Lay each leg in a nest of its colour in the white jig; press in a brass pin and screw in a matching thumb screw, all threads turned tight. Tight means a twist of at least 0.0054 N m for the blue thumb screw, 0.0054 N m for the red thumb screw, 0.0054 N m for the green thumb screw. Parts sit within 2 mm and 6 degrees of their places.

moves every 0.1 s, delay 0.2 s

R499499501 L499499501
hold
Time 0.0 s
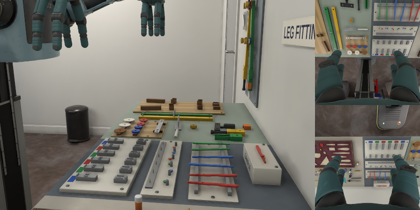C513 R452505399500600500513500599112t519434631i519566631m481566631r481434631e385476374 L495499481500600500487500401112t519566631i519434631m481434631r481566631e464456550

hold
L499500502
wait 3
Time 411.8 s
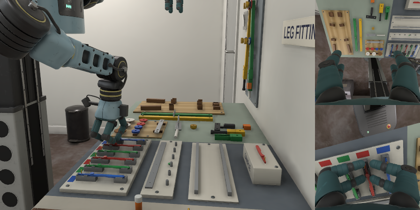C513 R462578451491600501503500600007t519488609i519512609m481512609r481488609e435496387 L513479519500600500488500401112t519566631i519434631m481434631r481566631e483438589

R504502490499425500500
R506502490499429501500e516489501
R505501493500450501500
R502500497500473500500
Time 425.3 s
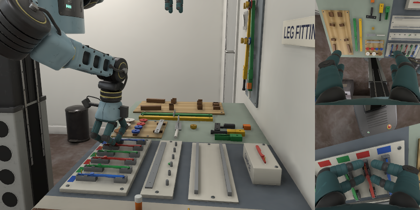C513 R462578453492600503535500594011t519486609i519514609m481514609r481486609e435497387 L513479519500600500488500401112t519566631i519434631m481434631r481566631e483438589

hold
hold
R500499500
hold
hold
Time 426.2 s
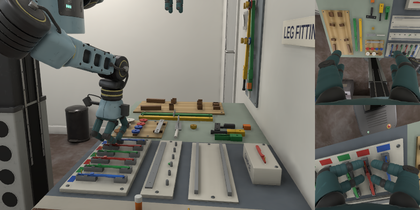C513 R465576451492600503539500592014t519485609i519515609m481515609r481485609e435496386 L512479520500600500488500401112t519566631i519434631m481434631r481566631e483438589

R556496464500528500500
R560499461500530500500
R560503461500530499500
R557506463500529499500
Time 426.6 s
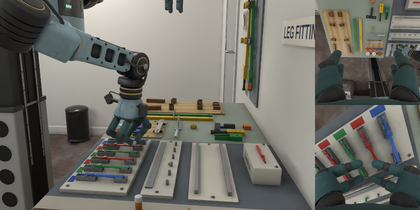C513 R483574440492600506565501576015t519484609i519516609m481516609r481484610e437494386 L513479519500600500488500401112t519566631i519434631m481434631r481566631e483438589

R547511470499524499500
R535513477499518499500
R520511487
hold
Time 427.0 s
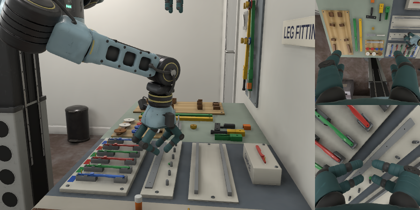C513 R500578430494600508584501554015t519484609i519516609m481516609r481484610e441495389 L513479519500600500488500401112t519566631i519434631m481434631r481566631e483438589

hold
hold
hold
hold
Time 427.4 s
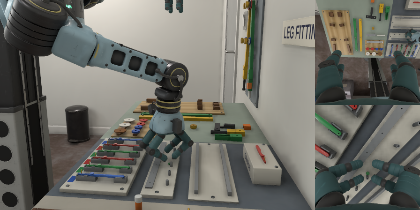C513 R502579428495600507586500551015t519484609i519516609m481516609r481484610e442496390 L512479519500600500488500401112t519566631i519434631m481434631r481566631e483438589

R500502500
R500505500500501500500
R500507500
R499507500t500505500i500495500m500495500r500505500
hold
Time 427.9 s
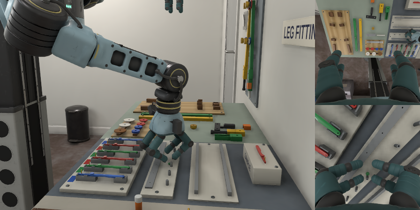C513 R503580428495600507586500551015t519484609i519516609m481516609r481484610e443497391 L513479519500600500488500401112t519566631i519434631m481434631r481566631e483438589

Rt500505500i500495500m500495500r500505500
Rt500505500i500495500m500495500r500505500
R499500501t500505500i500495500m500495500r500505500
Rt500505500i500495500m500495500r500505500
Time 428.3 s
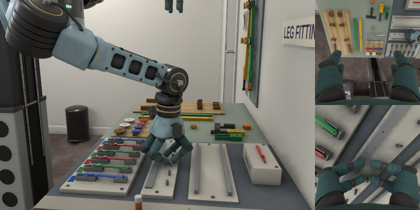C513 R503582428495600507586500550006t519489609i519511609m481511609r481489610e443497391 L513479519500600500488500401112t519566631i519434631m481434631r481566631e483438589

Rt500501499i500499499m500499499r500501499
Rt500501499i500498498m500498498r500503498
hold
Rt500502499i500497498m500497498r500503498
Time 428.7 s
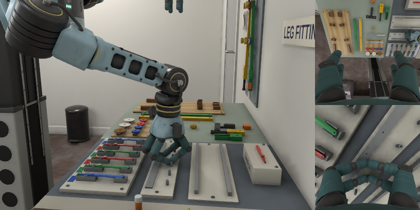C513 R503582428495600507586500550000t519493609i519508609m481508609r481492610e443497391 L512479520500600500488500401112t519566631i519434631m481434631r481566631e483438589

hold
Ri500498499
hold
R499498500
R498495500500499500500
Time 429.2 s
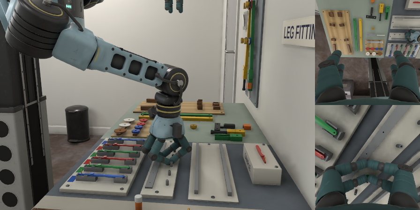C513 R503582428495600507587500550000t519494609i519507608m481508609r481492609e443497391 L513479519500600500488500401112t519566631i519434631m481434631r481566631e483438589

R494488501500494500500
R488481503500485500500
R474479506500467500500e491485485
R460482509500450500500e488483483
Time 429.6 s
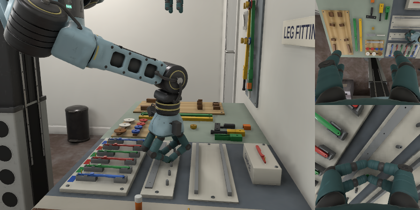C513 R500578429495600507581500559000t519494609i519507608m481508609r481492609e442496390 L513479519500600500488500401112t519566631i519434631m481434631r481566631e483438589

R451488510500439500500
R448492510500434500500
R450495509500432501500
R452497509500431501500
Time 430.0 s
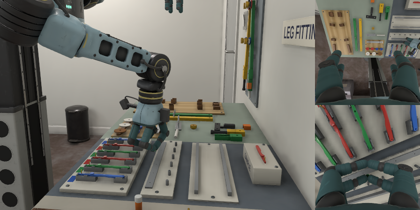C513 R485574431493600502524500597000t519494609i519507608m481508609r481492609e437490384 L512479519500600500488500401112t519566631i519434631m481434631r481566631e483438589

R454499509500431501500
R457501509500432501500
R462504509500438501500
R469506508500447501500
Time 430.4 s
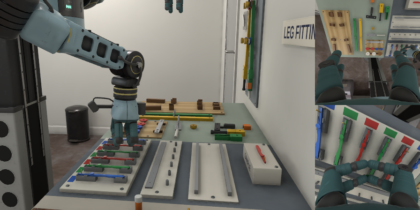C513 R471574433493600496455500589000t519494609i519507608m481508609r481492609e432488381 L513479519500600500488500401112t519566631i519434631m481434631r481566631e483438588

R479505506500465501500
R489502504500482501500t500501499
hold
R499500501
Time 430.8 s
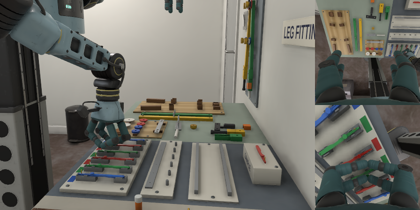C513 R463575435495600493419500558000t519494609i519507608m481508609r481492609e430487380 L512479519500600500488500401112t519566631i519434631m481434631r481566631e483438588

hold
Ri500499499
hold
R499501500
R498503501
R498505501
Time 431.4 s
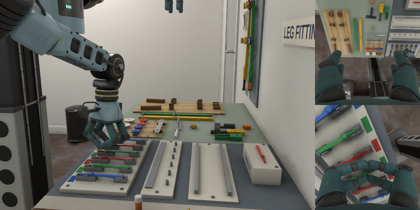C513 R463576435495600493418499557000t519494609i519507608m481508609r481492609e430488380 L513479519500600500488500401112t519566631i519434631m481434631r481566631e483438588

R498506501
R499505500500500499500
R499504500
R498503502500513499500
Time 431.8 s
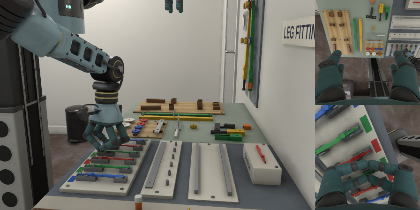C513 R463577435495600493418500557000t519494609i519507608m481508609r481492609e430488381 L513479519500600500488500401112t519566631i519434631m481434631r481566631e483438588

R495501505500536500500e500502501
R493500508500557500500
R493500510500569500500
R495500511500573500500i500498499
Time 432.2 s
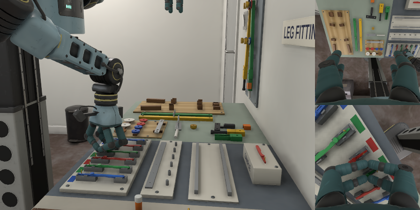C513 R462578437493600495441500581000t519494609i519507608m481508609r481492609e430489381 L513479519500600500488500401112t519566631i519434631m481434631r481566631e483438588

R497500512500575500500
R500500512500575500500
R503500512501575500500
R505500511501575500500
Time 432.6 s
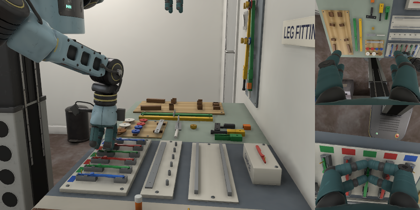C513 R461578440492600502523500597000t519494609i519507608m481508609r481492609e427492381 L513479519500600500488500401112t519566631i519434631m481434631r481566631e483438588

R507500509501575500500e494506502
R507500507500562500500t500500499i500499499e496504501
R504500504500538500500t500497500i500502500m500500499r500500499
Rt500495501i500505501m500503500r500497500
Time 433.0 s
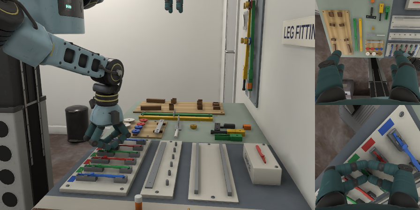C513 R463578444496600507588500547000t519494608i519507608m481508609r481492609e425494382 L512479519500600500488500401112t519566631i519434631m481434631r481566631e483438588

Rt500495501m500504500r500496500
Rr500496500
hold
R498498499500487500500
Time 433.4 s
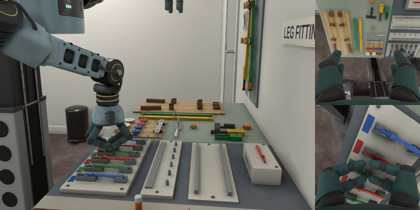C513 R464578444497600508594500533006t519489609i519511609m481511609r481489609e425494382 L513479519500600500488500401112t519566631i519434631m481434631r481566631e483438589

R494497497500464500500
R492497495500443500500
R491497492500431500500
R493498490500426500500
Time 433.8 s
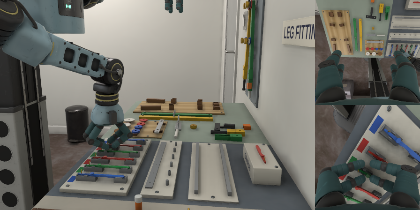C513 R463578443495600507578500562007t519488609i519512609m481512609r481488609e425493382 L513479519500600500488500401112t519566631i519434631m481434631r481566631e483438589

R494499489500425500500
R497500489500425500500
R500501489499425500500
R503501489499425500500e511493499
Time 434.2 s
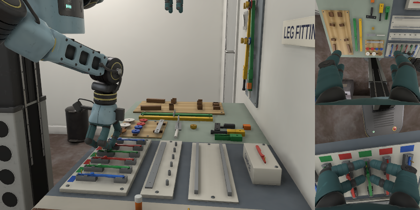C513 R461577439492600501503499600008t519488609i519512609m481512609r481488609e427491381 L513479519500600500488500401112t519566631i519434631m481434631r481566631e483438589

R505502490499425500500
R505502492499438500500
R503501495500462500500
R501500498500483500500
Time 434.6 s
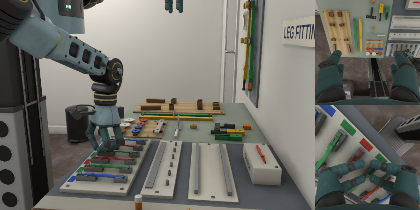C513 R462578436494600494427500568008t519488609i519512609m481512609r481488609e430489381 L513479519500600500488500401112t519566631i519434631m481434631r481566631e483438588

hold
hold
hold
Rt500505500i500495500m500495500r500505500
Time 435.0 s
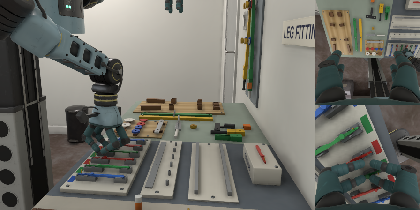C513 R463578435495600493418500557008t519488609i519512609m481512609r481488609e431488381 L512479519500600500488500401112t519566631i519434631m481434631r481566631e483438588

hold
R499499501t500505500i500495500m500495500
R499499502500504500500t500505500i500495500m500495500r500505500
R496500504500525500500t500501499i500498499m500499499r500501499
R494500507500548500500i500498498m500498498r500502498
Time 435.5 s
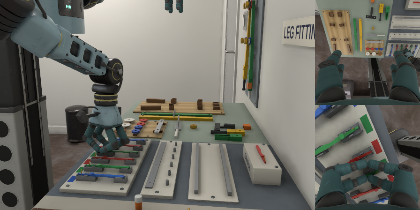C513 R463578435495600493418500558000t519493610i519507610m481508610r481492610e431488381 L513479519500600500488500401112t519566631i519434631m481434631r481566631e483438588

R493501510500565500500t500500498
R495500512500572500500
R497500512500574500500
R499500513500575500500e495506502
